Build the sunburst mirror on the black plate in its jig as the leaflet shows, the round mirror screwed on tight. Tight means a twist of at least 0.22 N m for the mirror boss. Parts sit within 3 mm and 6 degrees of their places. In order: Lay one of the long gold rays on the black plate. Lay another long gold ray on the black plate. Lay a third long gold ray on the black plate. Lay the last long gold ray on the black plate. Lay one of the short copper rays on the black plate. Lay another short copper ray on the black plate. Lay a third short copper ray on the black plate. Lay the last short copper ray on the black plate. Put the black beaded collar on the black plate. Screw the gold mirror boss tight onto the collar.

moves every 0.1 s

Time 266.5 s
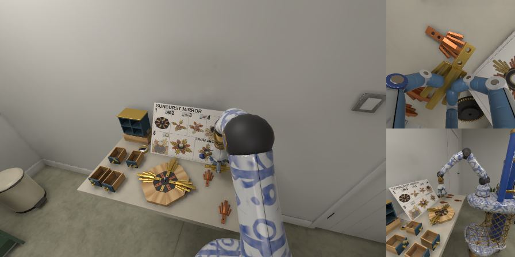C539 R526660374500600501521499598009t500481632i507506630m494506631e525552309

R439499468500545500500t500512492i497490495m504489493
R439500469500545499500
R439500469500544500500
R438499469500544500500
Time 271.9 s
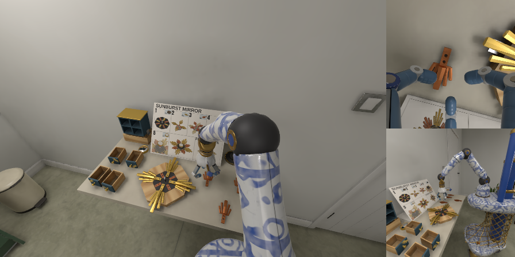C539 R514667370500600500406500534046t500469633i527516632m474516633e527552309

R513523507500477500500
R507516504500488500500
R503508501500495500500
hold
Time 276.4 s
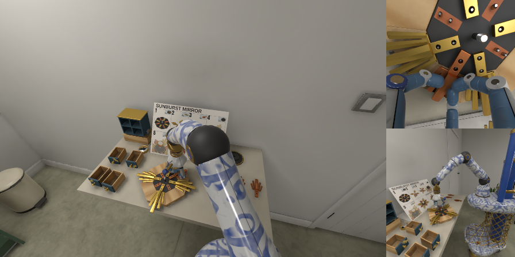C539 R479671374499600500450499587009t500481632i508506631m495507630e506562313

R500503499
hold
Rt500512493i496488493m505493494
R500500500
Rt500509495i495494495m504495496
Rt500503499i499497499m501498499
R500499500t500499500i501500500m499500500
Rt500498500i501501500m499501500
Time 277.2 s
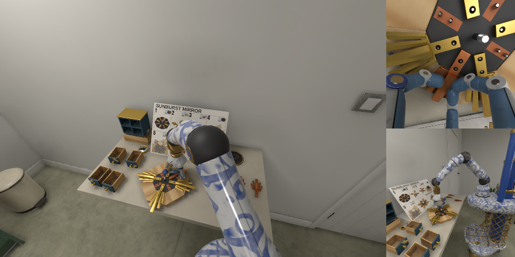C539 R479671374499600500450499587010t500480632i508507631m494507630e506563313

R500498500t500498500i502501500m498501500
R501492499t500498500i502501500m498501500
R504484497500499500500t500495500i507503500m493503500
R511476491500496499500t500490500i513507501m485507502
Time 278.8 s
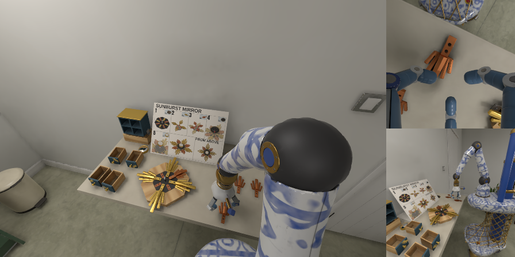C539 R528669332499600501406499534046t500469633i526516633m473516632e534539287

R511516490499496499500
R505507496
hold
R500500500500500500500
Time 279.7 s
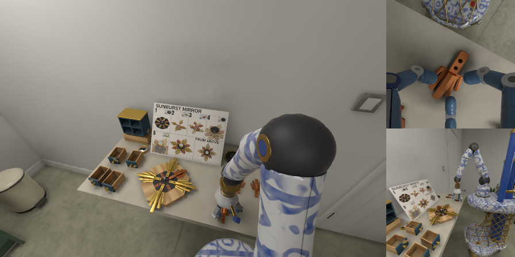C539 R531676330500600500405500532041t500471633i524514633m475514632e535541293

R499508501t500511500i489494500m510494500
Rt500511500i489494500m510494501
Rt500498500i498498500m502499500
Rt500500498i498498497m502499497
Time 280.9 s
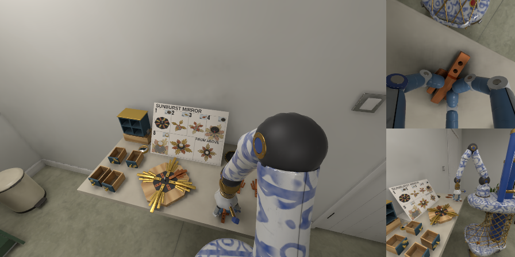C539 R531677330500600500405500532010t500481631i507507629m492507629e534542294

R496482503500499500500t500510495i497492497m503493496
R487470508500496500500t500508495i499493497m501494497
R477463514500492500500
R464469523500488500500t500509494i498492496m502493496
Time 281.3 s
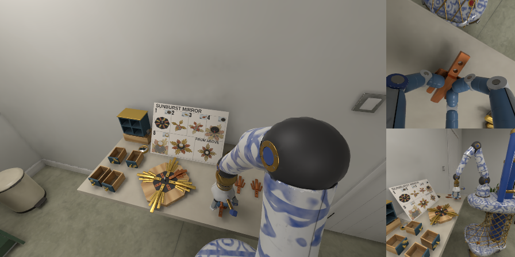C539 R526666333500600500404500527010t500481632i507507630m492507630e534538285

R452479530500485501500t500510493i497491495m503492495e484504507
R445490534500484501500t500512493i496490494m504491494
R443497534500483501500
R443500535500482501500t500511493i497490495
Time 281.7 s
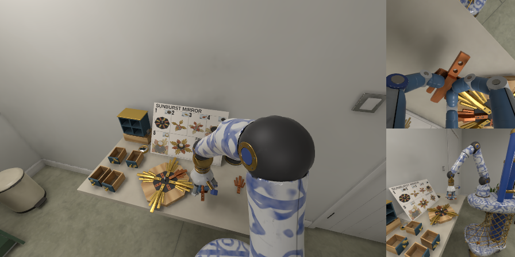C539 R504660346500600500400500504010t500481632i507507630m492507630e526542292

R442501535500482501500
R442501535501482501500
R442501535501483501500
R443501536501483501500m503491495
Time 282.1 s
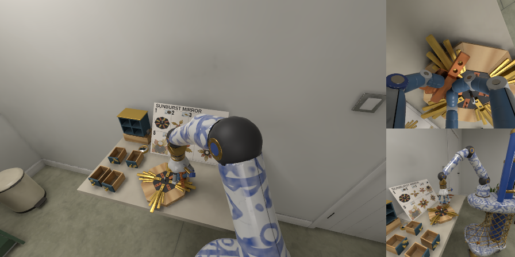C539 R480660361500600499402500478010t500481632i507507630m492507630e516552305

R444501535500483501500
R448501532500484501500
R455502528501486501500i498490495m502491495
R467508521501490502500
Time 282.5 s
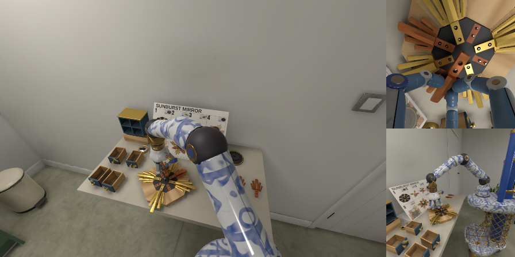C539 R458660374500600498410500456010t500481632i507507630m492507630e505568317

R480514514501493502500
R491515507t500512492i499489496
R497512502
R500507500t500509494i503493499m498493498
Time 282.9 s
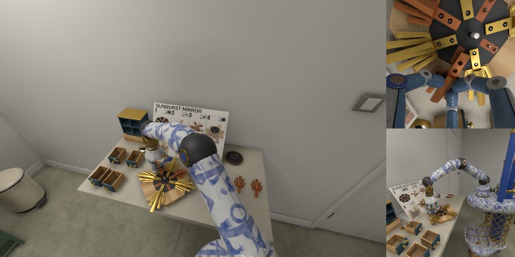C539 R452666378499600499413499451010t500481632i507507630m492507630e501575320

hold
Rm498493499
Rt500510493i502493499
R500500500
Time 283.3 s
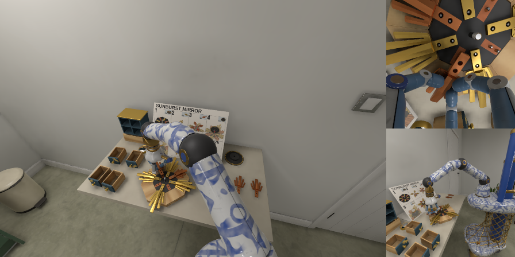C539 R452667378499600499413499451011t500481632i509507630m491507630e502575320

R501502499501499501500t500508496i495496495m504496496
R501504498501498502500
R501504498
R501504499
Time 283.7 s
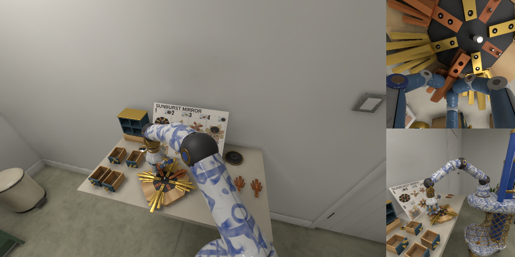C539 R452668377497600500414498449010t500482632i507508629m492508630e502574320

R501504500
R501503500
R500504500
R500505500
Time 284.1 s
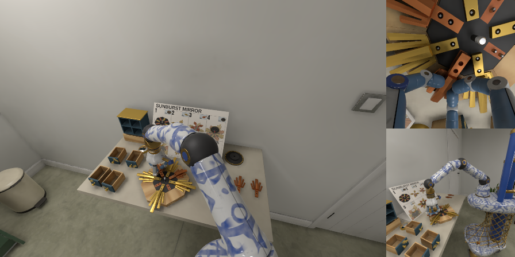C539 R453670377497600500414498449010t500482632i507508629m492508629e502575321

R500505500
R500504500
R500503500
hold
Rt500509495i496494497m504494496
Ri495493496m505493496
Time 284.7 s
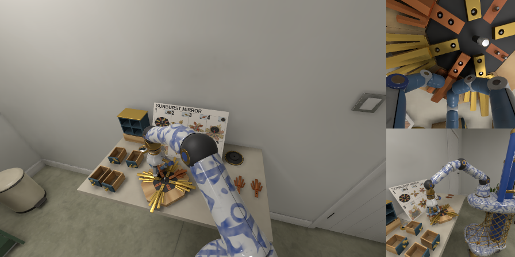C539 R453671378497600500414498449011t500481632i507508628m493508629e502575321

Rt500508495i496495496m504495496
R500501500t500503499i499498499m502498499
Rt500499500i501500500m499500500
R500500500t500498500i501501500m499501500
R500499500t500498500i502501500m498501500
R501493500t500497500i503501500m497501500
R504484499500501500500t500494500i508504501m492504501
R515476497500504500500t500490501i514506503m486506503
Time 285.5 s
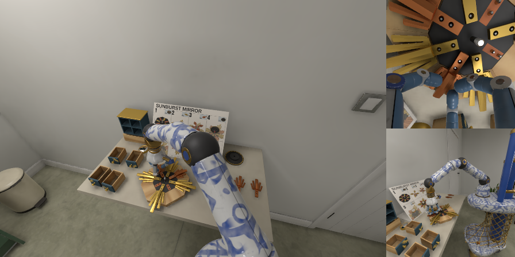C539 R454667377497600500413498450020t500476632i511510629m488510629e503574320

R528473496500507500500t500490502i516506504m485506503
R544480494500511499500t500494501m488504502
R556491492499514499500t500498500i507502502m493502501
R564497490499516499500i504501501
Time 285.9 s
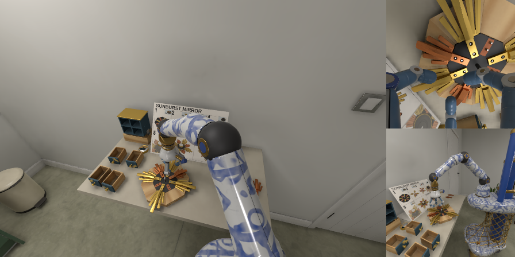C539 R474660374497600501406498466044t500468633i525515632m475515632e513561315

R567499490499516499500
R568499490499517499500e525478484
R568500490499517499500
R568500490499517499500
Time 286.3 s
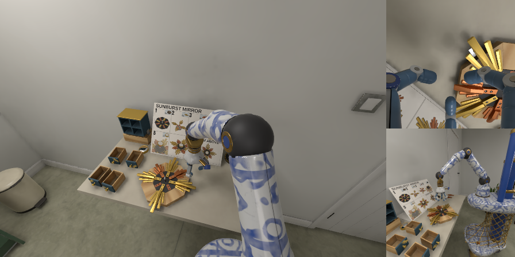C539 R502661370498600501401498490045t500469633i527515633m474515632e525552308

R568500490499516499500
R567499490499516499500
R567500490499517499500
R567505490499517499500
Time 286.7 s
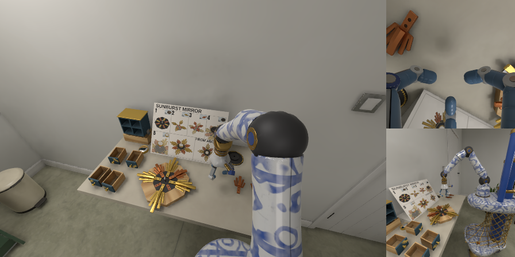C539 R531661366498600501401498514045t500469633i527515633m474515632e535547303

R565512490499516498500
R555521491500514498500
R544527493500511499500
R528524496500507500500
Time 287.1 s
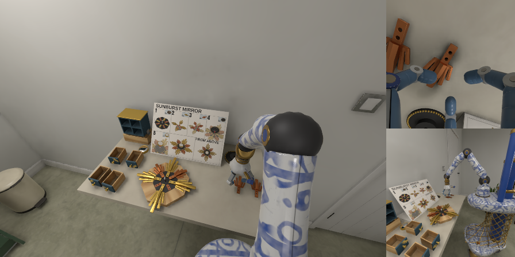C539 R552670362499600500405499533045t500469633i527515633m474515632e544549305

R515516498500504499500
R506507499
hold
R500500500
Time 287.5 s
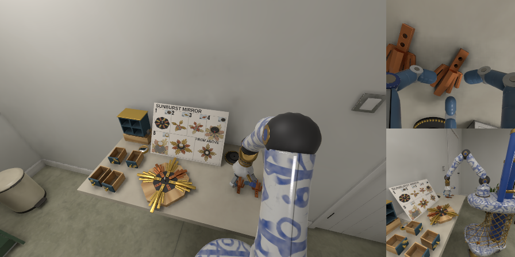C539 R555673362500600500406500535045t500469633i527515633m474515632e545551308

hold
hold
hold
R499507500t500505500i495497500m504498501
R499513501t500510500i490495500m509495501
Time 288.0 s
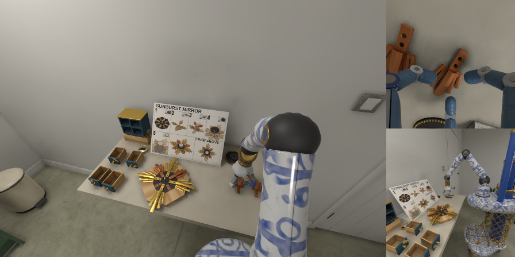C539 R555674362500600500406500535044t500469633i526515633m474515632e545552309

R499512501t500510500i489494500m510494501
R500507501t500512500i489494500m511494500
Rt500510500i491495500m510494500
Rt500496500i496498500m504498500
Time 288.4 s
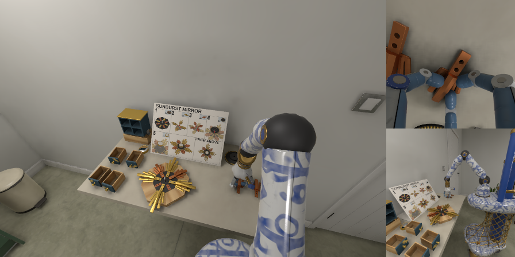C539 R555677363500600501406500534018t500482633i514508632m486509632e545553311

Ri501500500m504497500
Rt500500498i496497497m504497497
Rt500508496i491494493m509495493
Rt500512494i486492490m512493490
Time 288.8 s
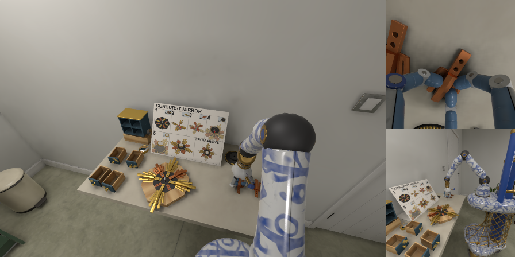C539 R555677363500600501406500534013t500480631i510507631m491507631e545553311

Ri489493492m510492492
Rt500510496i492492494m507492494
R500499499
R500496499i493491494m506491495
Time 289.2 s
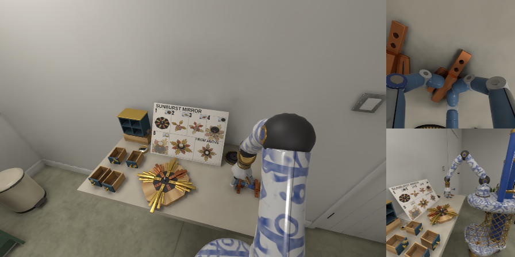C539 R555677362501600500406500534009t500481631i506507630m494507629e545553310

R499490499500501501500t500510495
R496482499500503501500
R487471498500510500500
R476463496499519500500
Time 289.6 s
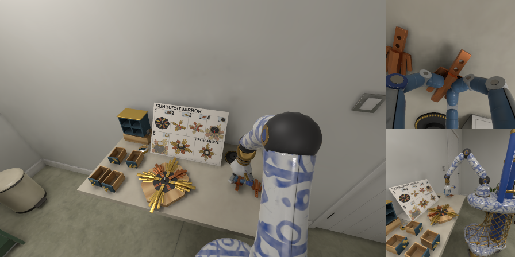C539 R551668362500600501410500544009t500481632i506506630m494507630e543549306

R462468493499531500500
R452480491500540500500
R446491489500545500500t500511494i494490492m506490493
R443497489500547500500
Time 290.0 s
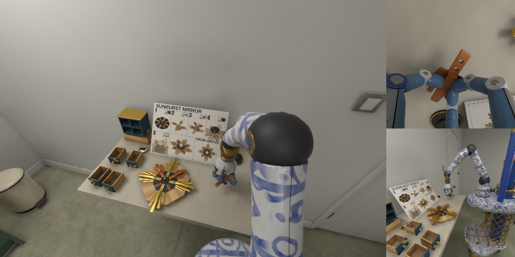C539 R530660358500600501449499586009t500481632i506506630m494506630e532544297

R443499489500548500500
R442500489500548500500
R442500488500548500500e467502490
R442500488501548500500i494490493m505490494
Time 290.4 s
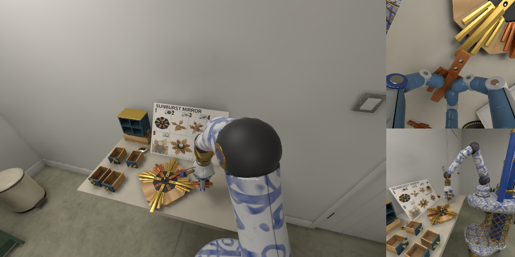C539 R506660353501600501516499599009t500481632i506506630m494506630e519544294

R443500489501548500500
R444499489501547501500
R448500490501543501500
R454502491501538500500
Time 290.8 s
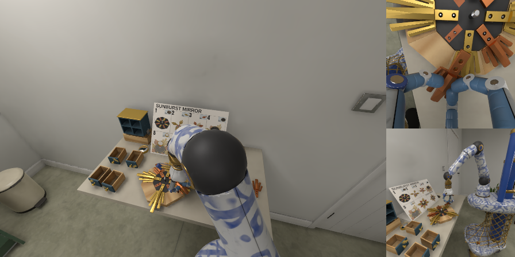C539 R483660349501600502573498568008t500480632i506506631m494506630e506546289

R467508494500528500500
R479513496500518500500t500512493i496490493m504490494
R491514498500509501500
R497512499
